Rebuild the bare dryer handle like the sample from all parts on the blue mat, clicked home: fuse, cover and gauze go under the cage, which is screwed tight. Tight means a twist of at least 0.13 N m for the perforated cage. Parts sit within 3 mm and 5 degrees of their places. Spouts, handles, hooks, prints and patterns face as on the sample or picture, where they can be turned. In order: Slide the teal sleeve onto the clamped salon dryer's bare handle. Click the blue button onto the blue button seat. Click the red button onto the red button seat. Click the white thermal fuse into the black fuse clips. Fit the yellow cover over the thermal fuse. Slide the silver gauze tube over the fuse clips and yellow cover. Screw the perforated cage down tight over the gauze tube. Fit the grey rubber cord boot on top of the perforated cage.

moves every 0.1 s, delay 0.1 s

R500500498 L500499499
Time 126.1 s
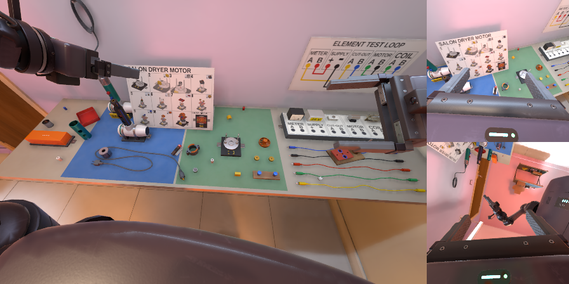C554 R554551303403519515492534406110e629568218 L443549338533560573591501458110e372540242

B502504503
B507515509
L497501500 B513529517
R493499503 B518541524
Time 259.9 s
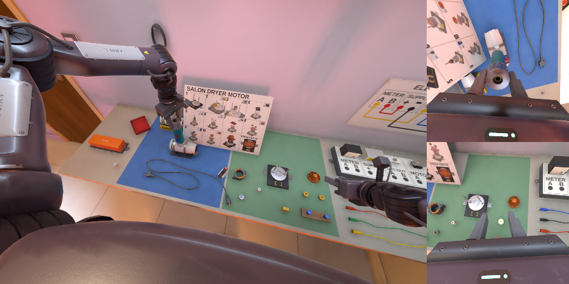C554 R606634307502579562600500497039e624518222 L456632370499600500441500419042e418531314

L500500499
L500500499500501500511
hold
hold
hold
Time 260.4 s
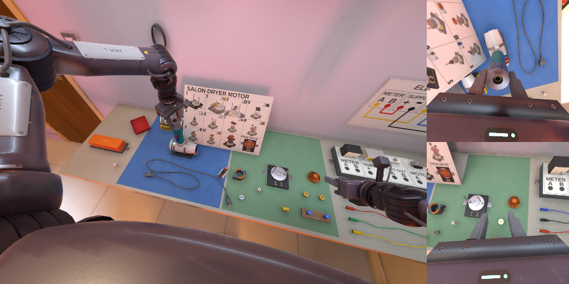C554 R606634307502579562600500497039e624518221 L456632370499600500441500419042e418531313

L499499499
hold
L498499498500497500500
L499499498500482500500
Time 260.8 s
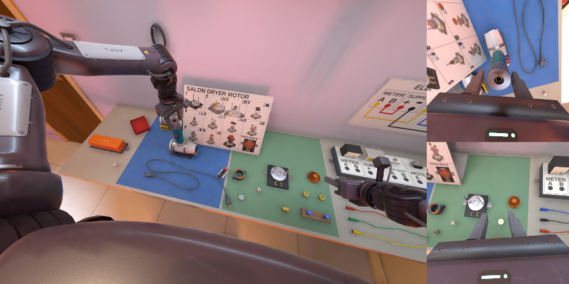C554 R606634307502579562600500497039e624518221 L456632370499600500441500420053e418531313

L499500499500466500500
L499500499501455500500
L499500499501449500500
L499499499501446499500
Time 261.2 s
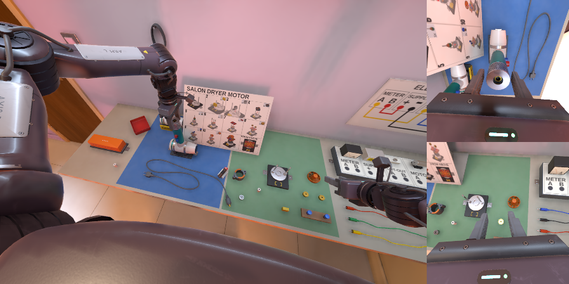C554 R606634307502579562600500497039e624518221 L456632370499600500482500402053e417534313

L499499499501446499500
L499499499500446500500
L499500499500446500500
L500500499501446500500e503503502
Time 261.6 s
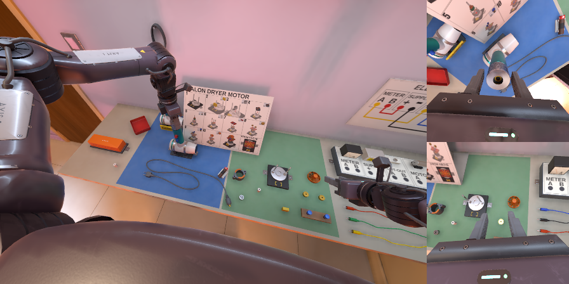C554 R606634307502579562600500497039e624518221 L456632370499600500560500420053e415539313

L500500498501446500500
L500499498501446500500e504501502
L498500498500445500500e505499502
L499498499501446500500
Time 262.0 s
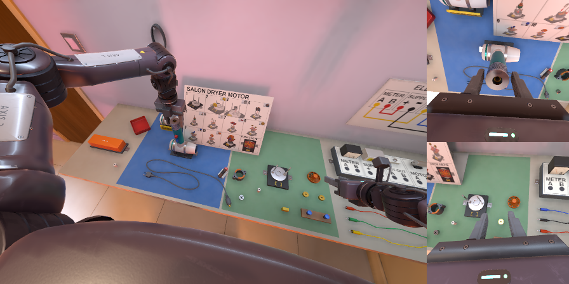C554 R606634307502579562600500497039e624518221 L456632370499600500599501489053e414540313

L499499499501446500500e502501501
L499500499500446500500e505498502
L500499499501446500500e505498502
L500500499501445500500
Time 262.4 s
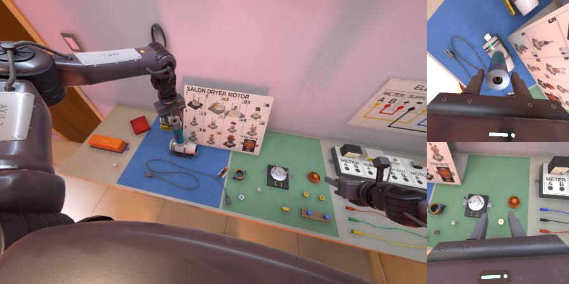C554 R606634307502579562600500497039e624518221 L456632370499600500575501566053e414540313

L499500499501445499500e502501501
L498500499500446500500
L499498499500447500500e505499502
L499500498501451500500
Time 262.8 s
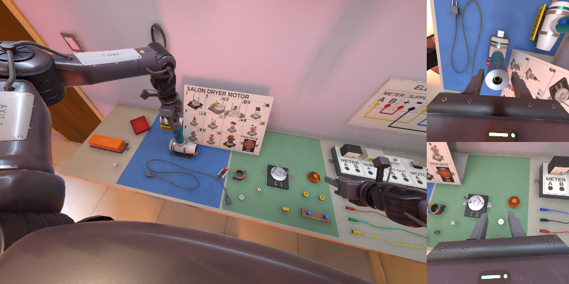C554 R606634307502579562600500497039e624518221 L456632370499600500502500600053e414540313

L499499499501460500500
L499500498500476500500
hold
hold
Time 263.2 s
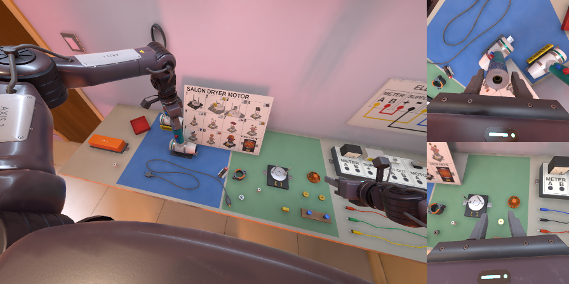C554 R606634307502579562600500497039e624518221 L456632370499600500447499585053e414542313

L499499499500500500487
hold
hold
hold
hold
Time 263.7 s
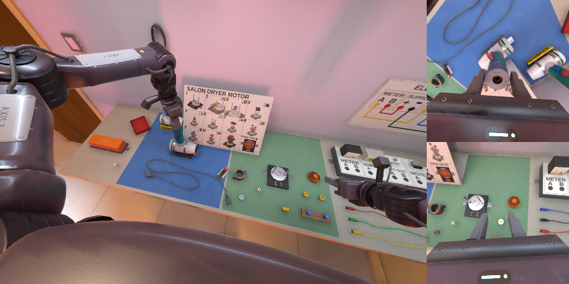C554 R606634307502579562600500497039e624518221 L456632370499600500446500584042e414542313

L499500499500500500497
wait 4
L499501499500503500500e503497501
L499501499500517500500e504495501
L499501499500533500500
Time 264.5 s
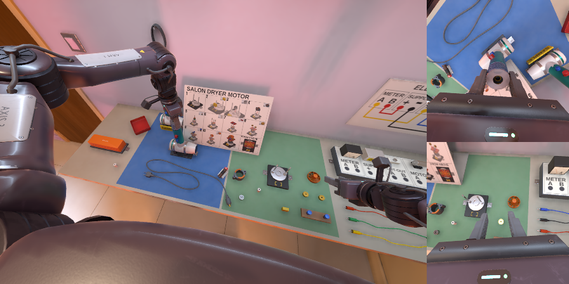C554 R606634307502579562600500497039e624518221 L456632370499600500447499585041e414541314

L499501499500545500500
L499501499499552500500
L499501499499554500500e508490502
L499501499499554500500
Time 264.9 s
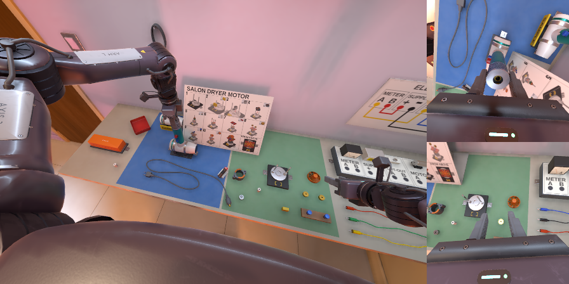C554 R606634307502579562600500497039e624518222 L456632370499600500507500600041e415538314

L499501500499554500500
L499501500499554500500
L499501500500554500500e504497501
L499501500499553500500e502502501
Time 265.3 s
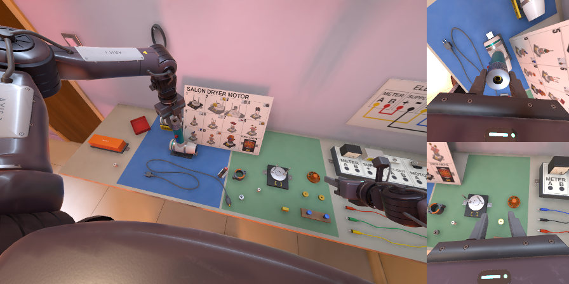C554 R606634307502579562600500497039e624518222 L456632370499600500578501563041e417534314

L499500500499553500500
L499500500500553500500e504501502
L499500500500548500500
L499500500500541500500e504501502
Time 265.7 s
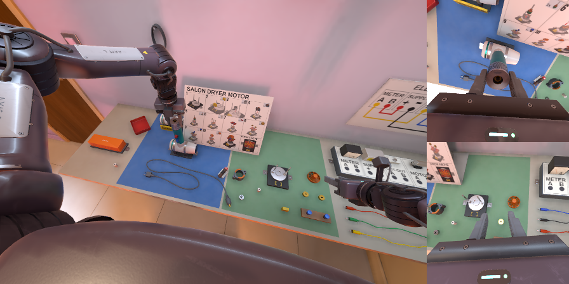C554 R606634307502579562600500497039e624518222 L456632370499600500599501487041e417534314

L500500500500528500500
L500500500500515500500e502505502
L500500500500509500500
L500500500500506500500
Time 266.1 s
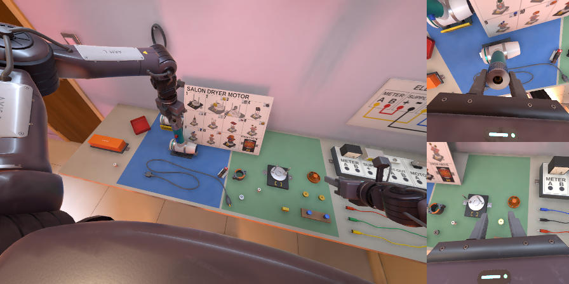C554 R606634307502579562600500497039e624518222 L456632370499600500584501446041e417534314

L500500500500503500500
hold
hold
L500500500500516500500
